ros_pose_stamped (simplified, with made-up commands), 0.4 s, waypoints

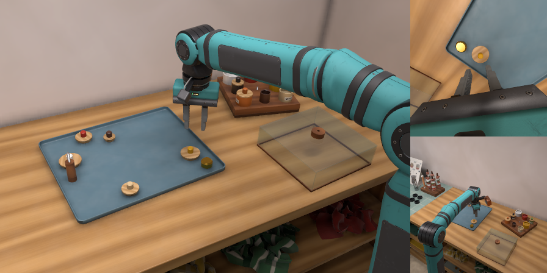R 580 331 100, 0 -1 -100, 24 97 -1, 32. Base. Camera -353 460 748, 80 -13 -59, -13 -99 4
pose: {position: {x: 0.5798, y: 0.3307, z: 0.0998}, orientation: {x: 0.121, y: 0.993, z: -0.003, w: 0.003}}
gripper: {position: 0.0321}
base: {forward: 0.0000, left: 0.0000, turn_left: 0.000}

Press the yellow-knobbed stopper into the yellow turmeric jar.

pose: {position: {x: 0.5661, y: 0.3420, z: 0.0760}, orientation: {x: 0.113, y: 0.994, z: -0.001, w: -0.001}}
base: {forward: -0.0001, left: -0.0001, turn_left: 0.000}
